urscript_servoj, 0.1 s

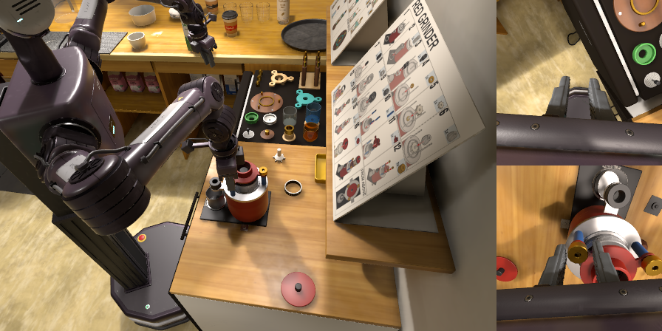R joints 137 54 -126 120 -81 24 160, 412 -250 199, -1 0 -100, 18 98 0, 32. L joints 142 59 -140 105 -77 14 -22, 488 370 196, 15 8 -99, 50 -87 1, 23. Torso joints 772. Base. Camera 356 -768 856, 14 64 -76, 95 -29 -7
servoj([2.3847, 0.9443, -2.1965, 2.0973, -1.4073, 0.4198, 2.7913]) # right
rq_move(181) # right
servoj([2.4867, 1.0246, -2.4474, 1.8380, -1.3373, 0.2404, -0.3816]) # left
rq_move(202) # left
set_torso([0.772])
set_base([0.000, 0.000, 0.0000])

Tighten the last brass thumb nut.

servoj([2.4172, 0.9276, -2.2406, 2.0985, -1.3792, 0.4314, 2.3946]) # right
set_base([0.000, 0.000, 0.0003])
